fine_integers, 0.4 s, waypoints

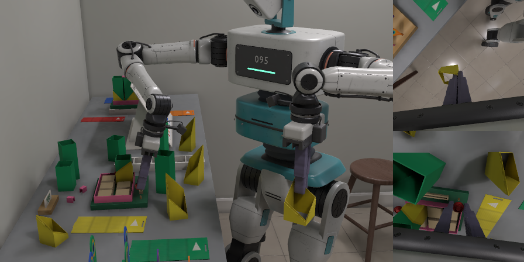R 432 -235 73, 19 -17 -97, 66 75 0, 27. L 381 300 219, 0 0 -100, -98 -19 0, 0. Base. Camera 1252 838 719, -66 -67 -34, -70 71 -2
43199,-23491,7297,10138,27136,-1378,2689,38065,29991,21883,24217,-20011,17,25,0,0,0

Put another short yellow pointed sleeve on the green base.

43243,-23520,5993,10202,27116,-1340,2024,38059,29988,21866,24173,-20090,11,24,-49,-5,2
